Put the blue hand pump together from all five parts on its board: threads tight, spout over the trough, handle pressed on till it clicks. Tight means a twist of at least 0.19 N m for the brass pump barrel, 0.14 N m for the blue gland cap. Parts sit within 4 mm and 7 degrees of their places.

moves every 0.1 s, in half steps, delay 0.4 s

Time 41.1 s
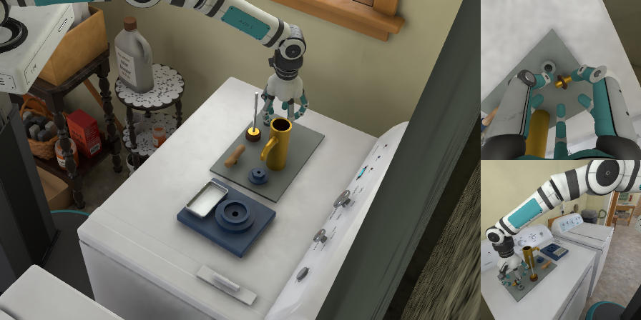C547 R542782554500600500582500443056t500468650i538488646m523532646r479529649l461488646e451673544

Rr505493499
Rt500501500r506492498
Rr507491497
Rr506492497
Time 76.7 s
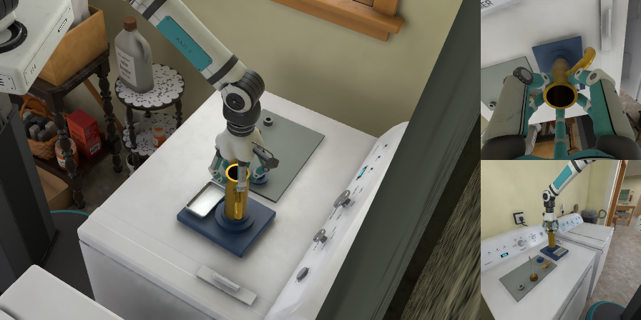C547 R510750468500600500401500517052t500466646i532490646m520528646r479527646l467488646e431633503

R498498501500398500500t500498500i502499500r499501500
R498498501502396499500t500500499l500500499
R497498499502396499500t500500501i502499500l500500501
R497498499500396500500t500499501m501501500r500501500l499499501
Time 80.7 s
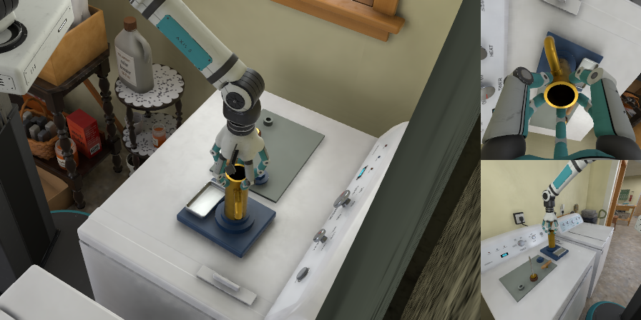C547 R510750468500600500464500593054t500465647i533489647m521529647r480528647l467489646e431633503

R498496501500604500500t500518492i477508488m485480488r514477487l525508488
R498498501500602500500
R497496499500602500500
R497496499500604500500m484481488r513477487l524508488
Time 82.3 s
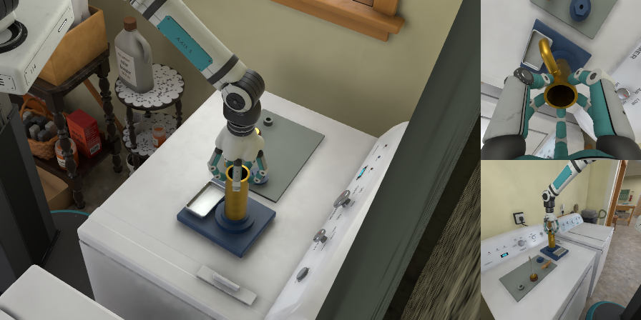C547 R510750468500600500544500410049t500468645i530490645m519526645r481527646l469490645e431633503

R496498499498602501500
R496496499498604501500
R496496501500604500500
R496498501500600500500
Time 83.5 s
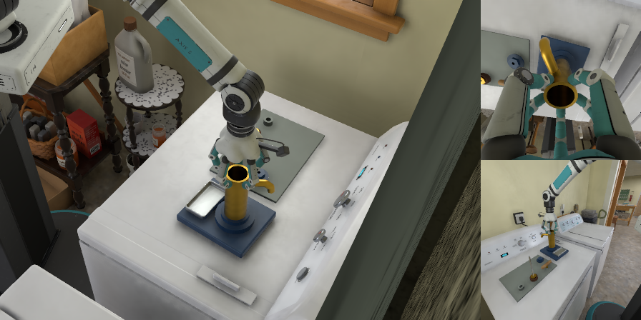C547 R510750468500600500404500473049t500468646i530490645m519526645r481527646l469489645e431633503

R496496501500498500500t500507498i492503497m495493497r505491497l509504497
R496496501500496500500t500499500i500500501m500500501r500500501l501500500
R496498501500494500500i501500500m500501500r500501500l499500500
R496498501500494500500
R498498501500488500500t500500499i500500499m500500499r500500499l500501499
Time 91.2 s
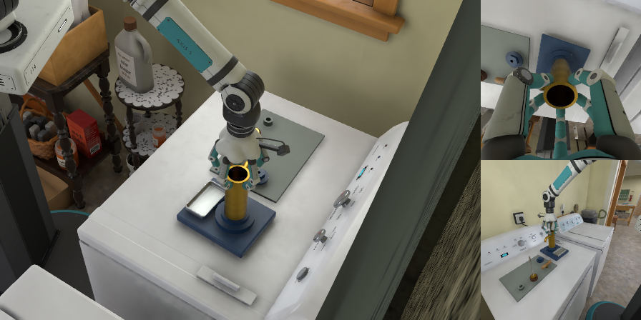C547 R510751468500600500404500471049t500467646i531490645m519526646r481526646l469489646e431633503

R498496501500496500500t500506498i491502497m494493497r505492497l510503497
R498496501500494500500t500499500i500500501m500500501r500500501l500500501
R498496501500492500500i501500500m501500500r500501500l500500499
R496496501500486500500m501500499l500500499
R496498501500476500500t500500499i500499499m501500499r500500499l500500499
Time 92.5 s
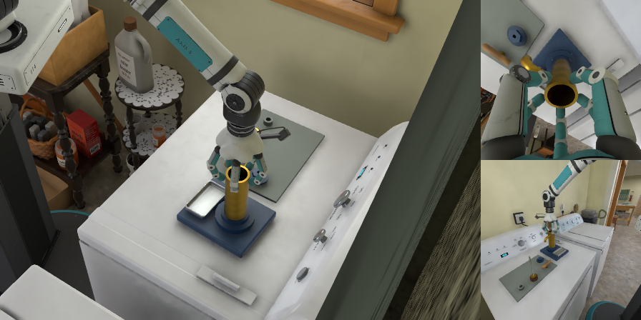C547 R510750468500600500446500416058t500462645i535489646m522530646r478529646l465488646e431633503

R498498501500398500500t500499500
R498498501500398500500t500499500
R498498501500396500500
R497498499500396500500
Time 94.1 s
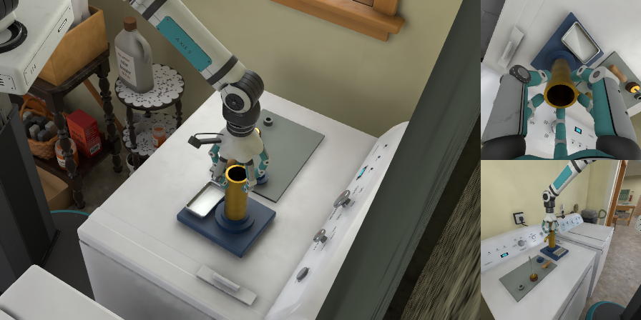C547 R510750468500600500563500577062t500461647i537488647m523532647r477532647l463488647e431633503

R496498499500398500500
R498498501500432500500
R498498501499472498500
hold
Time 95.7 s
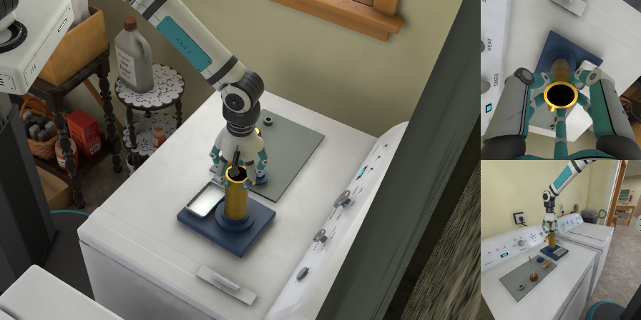C547 R510750468500600500459500591050t500467646i531489646m520527647r481527647l468490647e431633503

R497496499500606500500t500523488i468511481m478472480r521470479l533511480
R497496499500606500500
R498496501500606500500
R498496501500608500500m478473480
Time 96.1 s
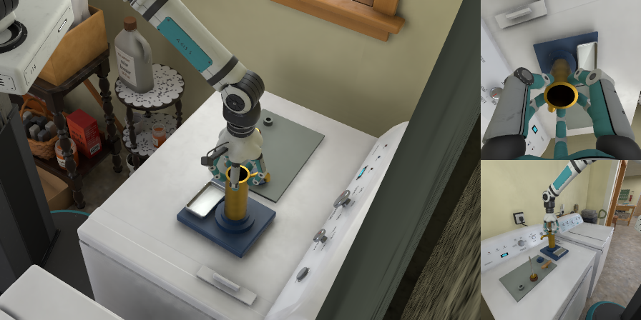C547 R510751468500600500534500594049t500468646i531490646m520526646r481527646l469490646e431633503

R498496501500608500500
R497496499500606500500
R497496499500606500500
R497496499500606500500
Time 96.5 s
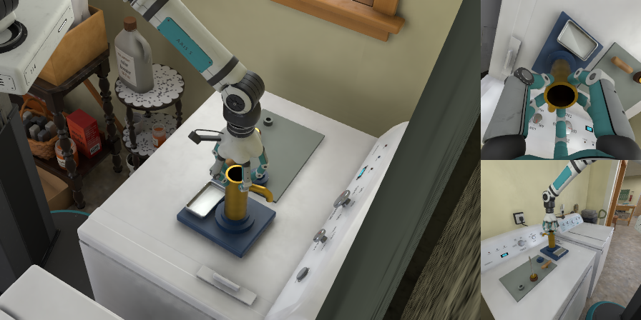C547 R510751468500600500586500551049t500468645i530490646m520526646r481526646l469490646e431633503

R497496499500606500500
R497496499500606500500i468512480m477473479
R497496499500606500500
R497496499500606500500
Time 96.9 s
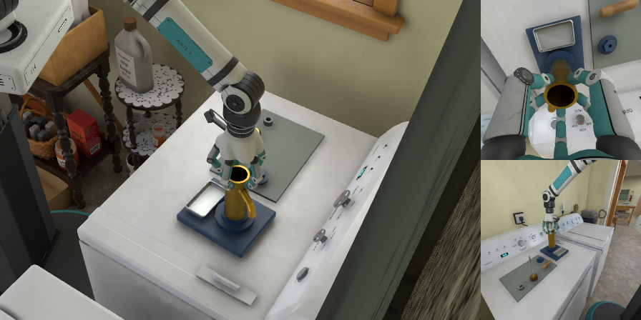C547 R510751468500600500596500473049t500468645i530490646m520526646r481526646l469490646e431634503

R497496499500606500500
R496496499500606500500
R496496499500608500500t500524488r522470478l534511479
R496496499500608500500
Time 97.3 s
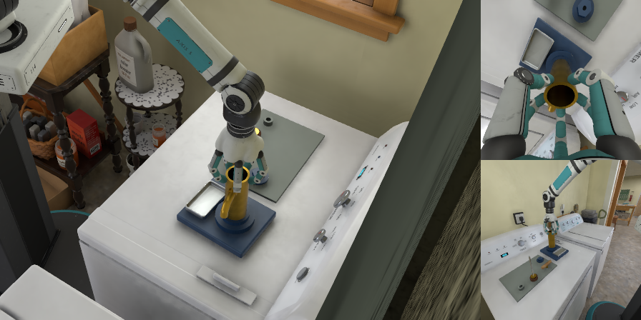C547 R510751468500600500539500408049t500468645i530490646m519526646r481526646l469490646e431634503

R496496499500598500500
R496496499500562500500
hold
hold
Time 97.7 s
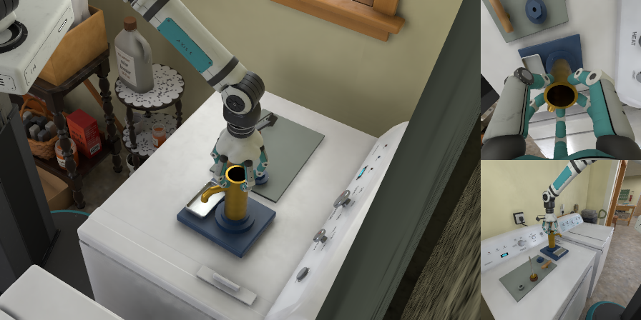C547 R510751468500600500471500404048t500468645i530490645m519526646r481526646l469490646e431634503

hold
R496496499500514500500t500523488m477473480r522471479l533512480
R496496499500528500500
R496496499500532500500
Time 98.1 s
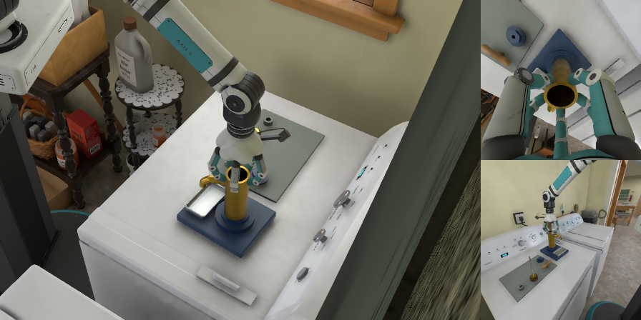C547 R510751468500600500430500428048t500468646i530490645m519526646r481526646l469490646e431634503

R496496499500532500500
R496496499500530500500
R496496499500528500500m475473479l534510479
R496496499500528500500
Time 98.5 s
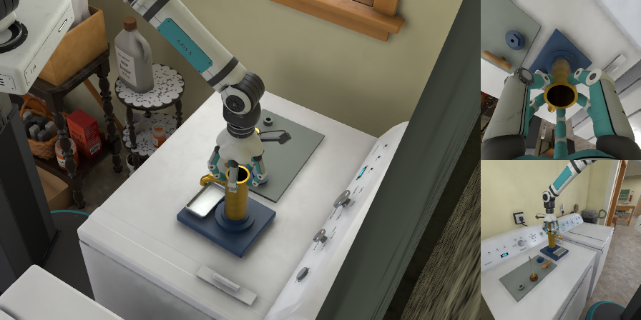C547 R510751468500600500423500436049t500468645i530490646m519526646r481527646l469491646e431633503

R497496499500526500500
R497496499500524500500
R496496499500522500500t500524488i468514480m475474479r520469478
R496496499500518500500
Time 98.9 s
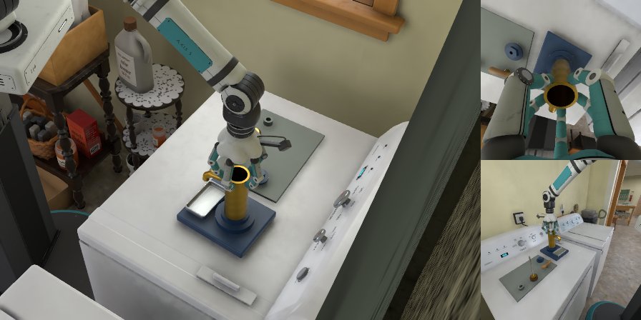C547 R510751468500600500411500454049t500468645i530489646m520526646r482527646l469491646e431633503

R497496499500514500500
R497496499500510500500i469516480m474474479r518468479l534507480
hold
Ri469518480m472475479r517467479l535505480
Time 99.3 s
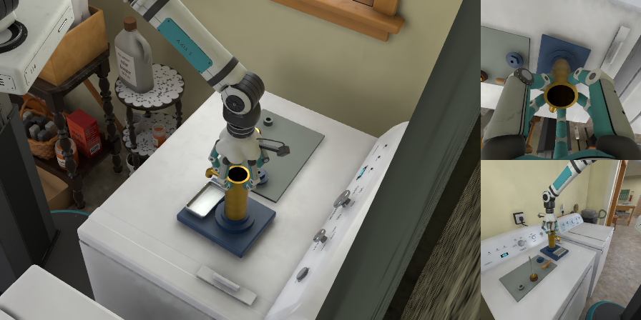C547 R510751468500600500405500470049t500468646i530488646m520526646r482527646l469492646e431634503

hold
Rt500518492i475511487m478480486r514475486l527505487
Rt500506498i491505497m492493497r505490497l510501497
R496498501500502500500t500499500i500500501m500499500r500500501l500501500
Ri501500500m500501500r499500500l499500500
R496498501500500500500t500500499r500500499
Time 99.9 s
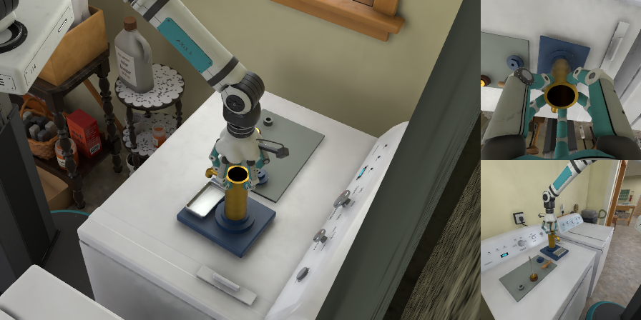C547 R510751468500600500403500475049t500468646i530487646m521526646r484528646l469493646e431634503

Rt500500499i500501499m499501499r500500499l500500499
R498496501500498500500t500498499i502500499m501502499r498502499l498499499
R498478501t500496500i504500499m502503499r497503499l496499499
R497458505500498500500r498503500l497499500
R501442525500488500500t500499500m501502500r498502500l497498500
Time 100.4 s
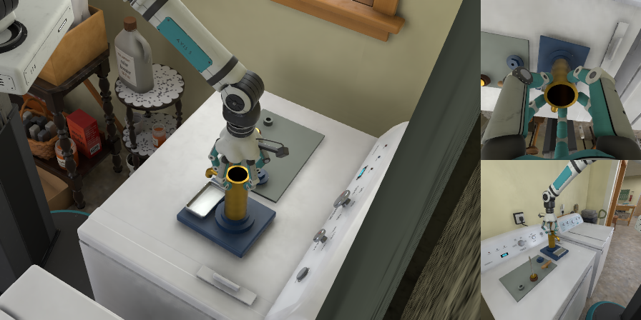C547 R510751468500600500403500474054t500465646i532486646m522527647r482530646l467492646e431633503

R505440551500476500500t500499501i502501501m500502501r497501501l498498501
R511450576500470500500t500499501l499497501
R515466594500466500500i502501501r498500501
R515480602501466502500t500499500m500501500
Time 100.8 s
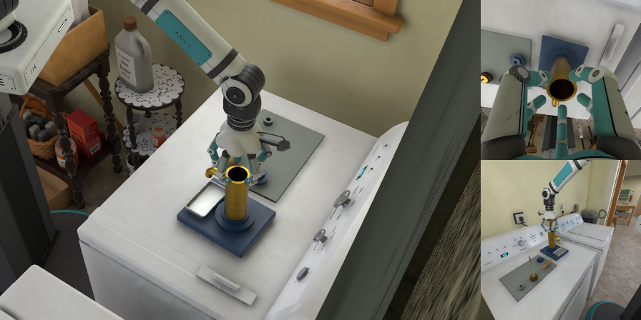C547 R510745469500600500404500472060t500462646i535486645m524530646r480532646l464491646e430631504

R513486603503466501500r499499500l500499500
R513490603502466499500
R515492602502466499500
R515496602500468500500
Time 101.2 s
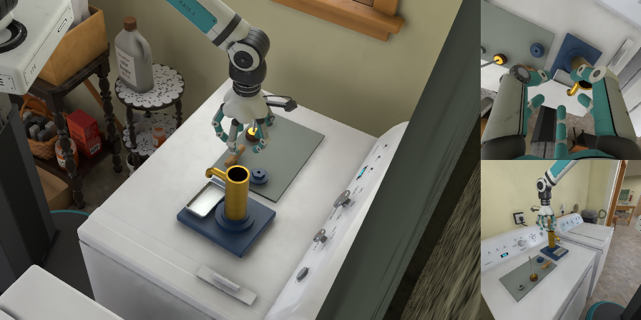C547 R513736486500600499413500450063t500461646i537487646m524532647r478533647l462488647e427624512

R515498602500468500500
R513502603502466499500
R515506600502466499500
R513512594502468499500
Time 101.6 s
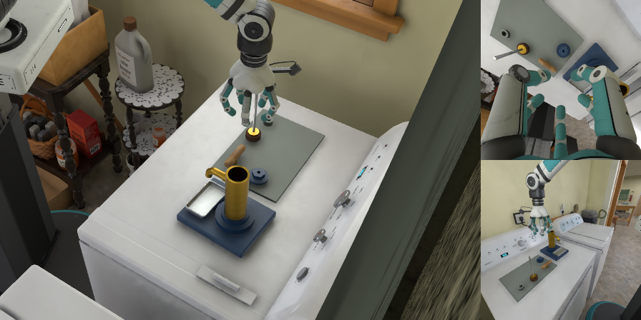C547 R516734509500600500429500430063t500460646i538487646m524532646r477532647l462488647e428622522

R511518582500472500500
R509526562500476500500
R505532542502480499500
R500530521502488499500
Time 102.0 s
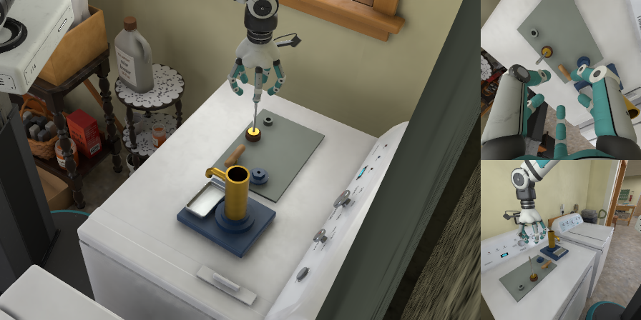C547 R520736531500600500448500414063t500460646i538487646m524532646r477532647l462488647e430624532

R498522507502494499500
R497510499
R497502497
hold
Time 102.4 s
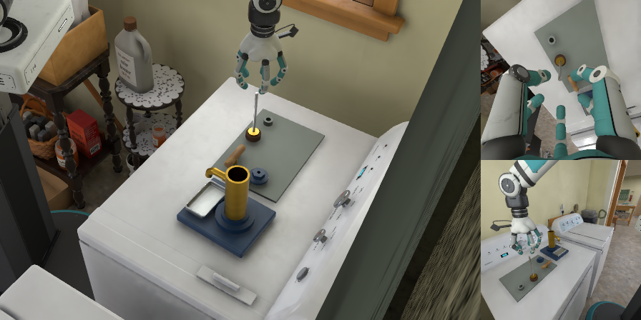C547 R522742544499600500464499407063t500460646i538487646m524532646r477532647l462488647e433628538

hold
hold
hold
hold
R497500497
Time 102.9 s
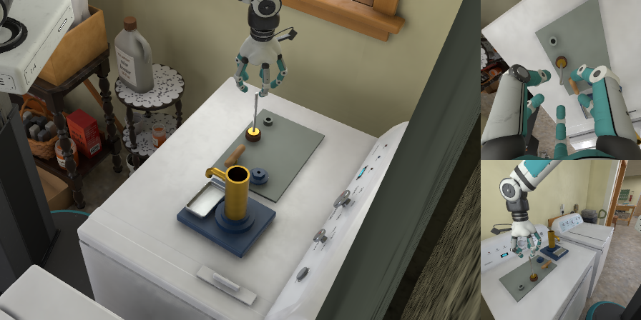C547 R522745545500600500465500406063t500460646i538487646m524532646r477532647l462488647e435629538

hold
R497498497
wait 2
R497508497t500501500i499501500m499499500r501498500l502500500
R497520497t500504500i496502500m497496500r503495500l505502500
R497526497t500508500i492503500m495493500r505493500l508503500
R499524498t500510500i490503500m493492500r506491500l510503500
R499522498t500511500i489504500m493491500r507491500l511503500
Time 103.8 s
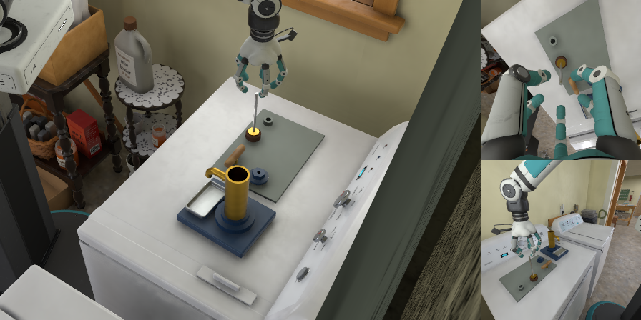C547 R522745544500600500465500406063t500460646i538487646m524532646r477532647l462488647e435630538

R497524499t500511500i489504500m493491500r507490500l511504500
R497524499t500511500i489504500m493490500r507490500l511504500
R497522499499500498500t500511501i489504500m493490500r504495500l511504500
R497522499t500504500i495502499m497495499r504495499l506502499
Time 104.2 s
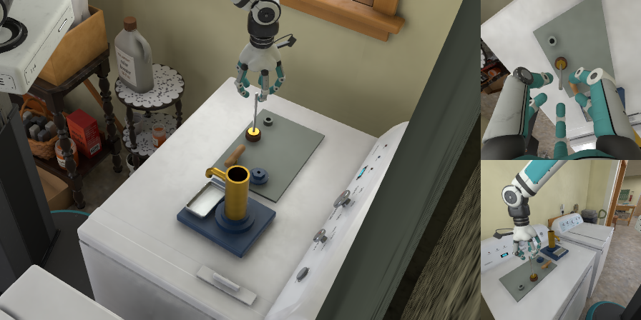C547 R522750544500600500465500406049t500468646i531490647m520527647r481526647l469490647e436632538

R495524497t500504499i495501499m497496499r503496499l505501499
R497524497t500506497i491502496m495493496r507491496l509503496
R497520499t500501500i499500500m499499500r501499500l501500500
R497512499t500502499i497501498m498497498r502497498l503501498
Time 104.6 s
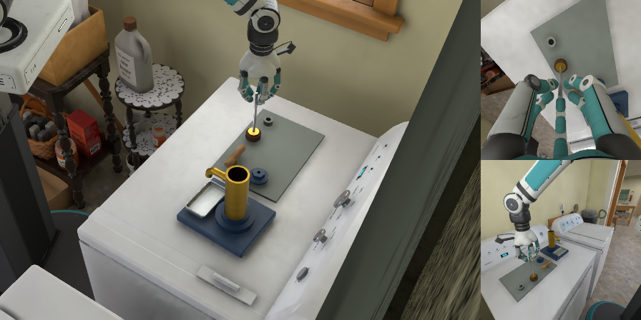C547 R522755544500600500465500406022t500481647i519494647m511516647r488515647l482494647e438635538

Rt500507496i490503494m494491494r506491494l510503494
Rt500501500i499500500m499499500r501499500l501500500
Rt500504498i494502497m496495497r504495497l506502497
Rt500508495i488504492m492490492r508489491l513505491
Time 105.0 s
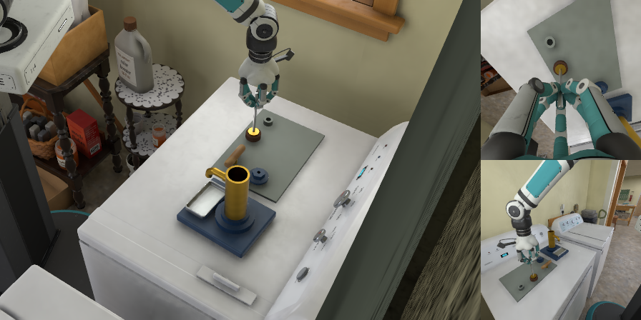C547 R522761544500600500465500406009t500487645i512496645m508510645r493510645l489496645e440638539

Rt500517488i476508481m486480481r515480480l524508480
R497498499t500522484i470510473m482475474r519475473l531511472
Rt500521484m482476474
Rr518476474
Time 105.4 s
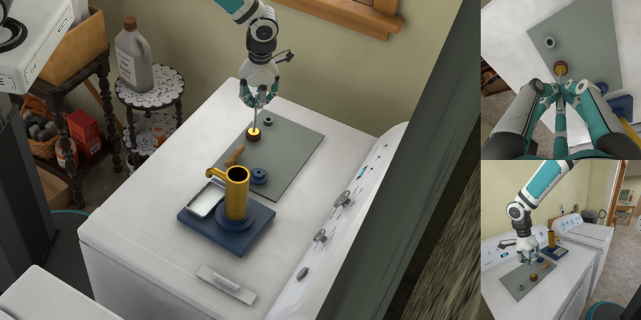C547 R522762544500600500465500406003t500489644i510496644m506507644r495507644l491497644e440638539

Rl529510473
hold
hold
R496476495500494500500
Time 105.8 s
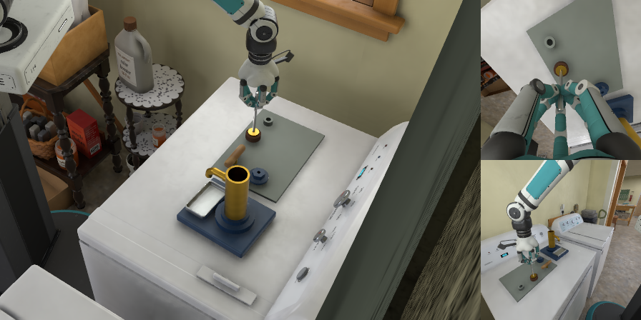C547 R522762544500600500465500406001t500490643i509497643m505506643r495506643l492497643e440638539

R496452487500486500500
R494432466500476500500
R488424447500468500500
R485424431500464500500
R484428423500462500500
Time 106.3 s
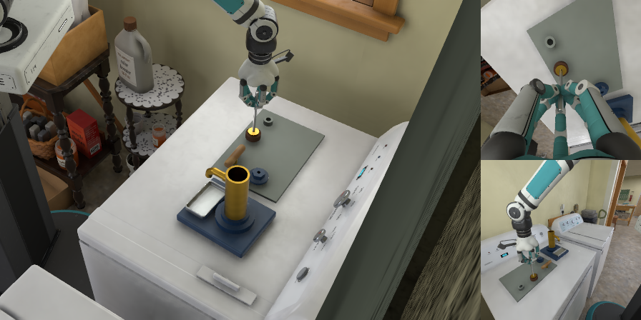C547 R522759544500600500468500405001t500491643i509497643m505506643r495506643l492497643e439635538

R485434419501462502500
R485436417501462502500
R484438415500462500500t500520485i470509473r518477475
R483440413500462500500
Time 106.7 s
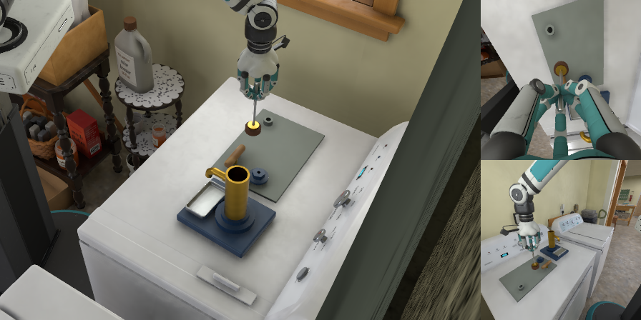C547 R520744532501600500492500400001t500491643i509497643m505506643r495506643l492497643e432626532

R483440411498462501500
R483442411498462501500
R483442413500462500500
R483444413500462500500
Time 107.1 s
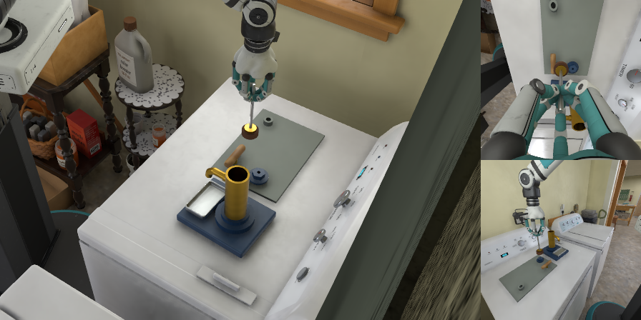C547 R517730514501600501520500402001t500491643i509497643m505506643r495506643l492497643e426620524

R483444411500462500500
R483448411498462501500
R482456409498462501500
R483470413500464500500
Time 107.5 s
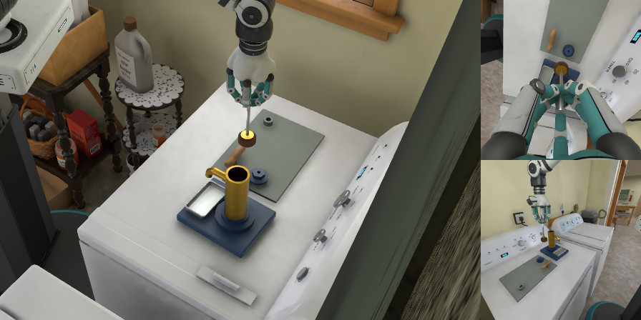C547 R515720497500600500544500410001t500491643i509497643m505506643r495506643l492497643e423618519

R487498433500472500500
R491522457499480503500
R494528481498488501500
R497522497
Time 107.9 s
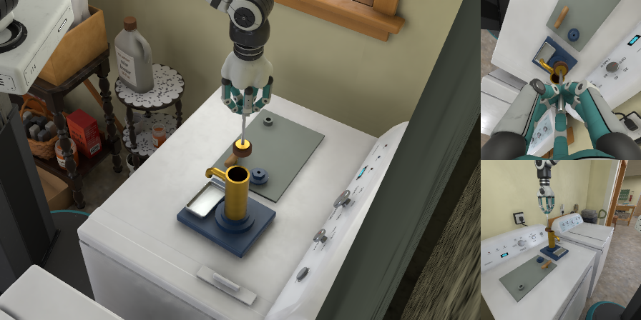C547 R511709478500600500568500427001t500491643i509497643m505506643r495506643l492497643e420617512

R496510501
R496502501
hold
R498498501i469509472
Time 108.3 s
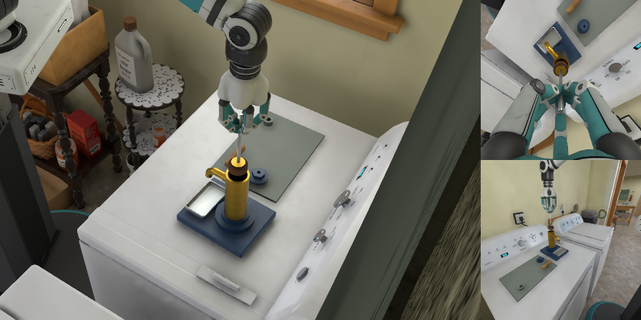C547 R510713467500600500579500439001t500491643i509497643m505506643r495506643l492497643e421620507

Rl530510472
hold
Rr519478476
hold
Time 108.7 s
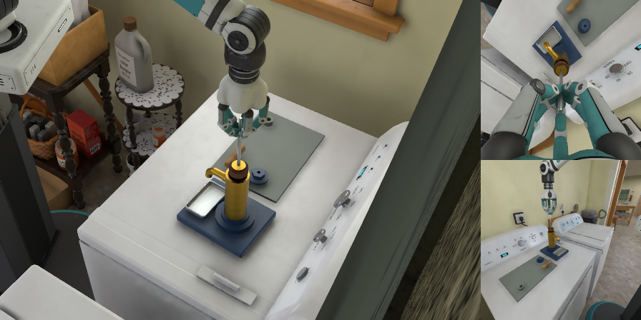C547 R510714467500600500579500439001t500491643i509497643m505506643r495506643l492497643e421620507

hold
hold
hold
R497498503
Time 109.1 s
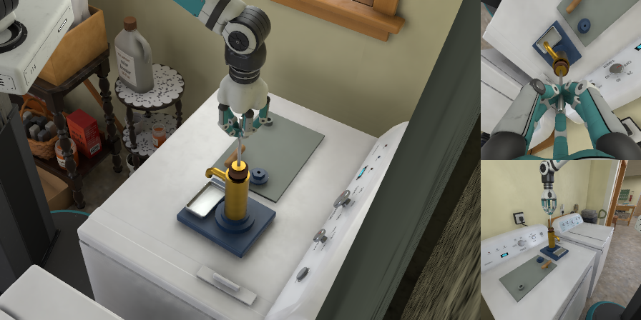C547 R510714467500600500579500439001t500491643i509497643m505506643r495506643l492497643e421620507

hold
hold
hold
R497496499503500501500
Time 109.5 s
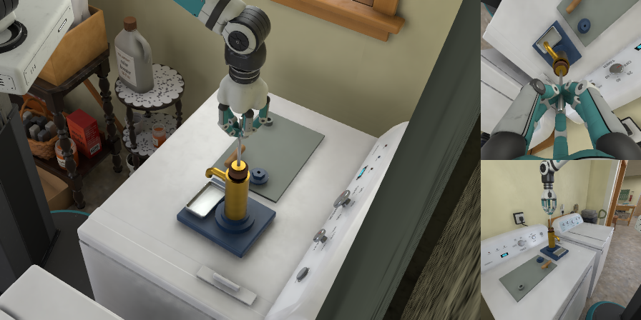C547 R510714467500600500579500439001t500491643i509497643m505506643r495506643l492497643e421620508

R497498499
R497502499503500501500
R498506501
R496506501
